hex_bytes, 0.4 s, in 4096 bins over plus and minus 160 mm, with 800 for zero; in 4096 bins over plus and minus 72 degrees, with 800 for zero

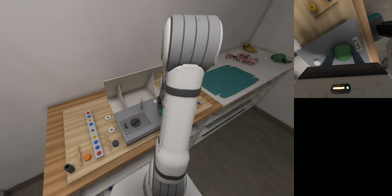R 105 578 490, 1 100 1, 12 0 -99, 55. Base. Camera 660, 0 69 73, 100 0 0

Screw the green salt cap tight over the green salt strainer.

7FF805803800806CD9897800800800
